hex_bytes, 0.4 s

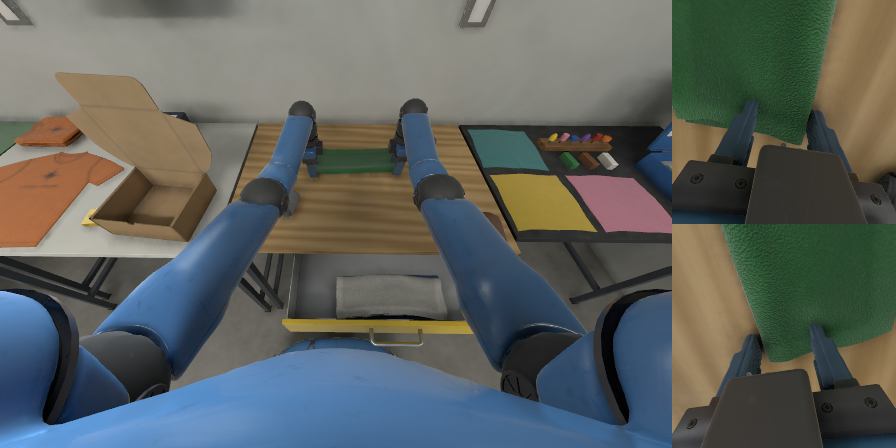R 229 586 665, 0 99 10, 0 -10 99, 53. L -84 586 653, 6 99 10, -1 10 -99, 54. Base. Head 0 56. Camera 1402, 0 83 56, 100 0 0

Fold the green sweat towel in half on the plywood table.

7FF8158017F17FF8007988007EF8008097FF803793800800800800800
